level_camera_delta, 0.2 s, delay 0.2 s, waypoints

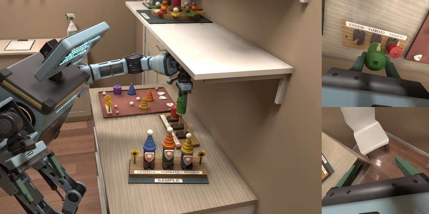R -312 653 689, 50 82 -28, -48 0 -88, 110. L 147 739 1436, 0 100 1, -26 -1 97, 51. Base. Camera 920, 2 48 88, 100 -5 0

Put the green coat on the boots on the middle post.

R500500500500499501500 L500520500500499501491 B500500500
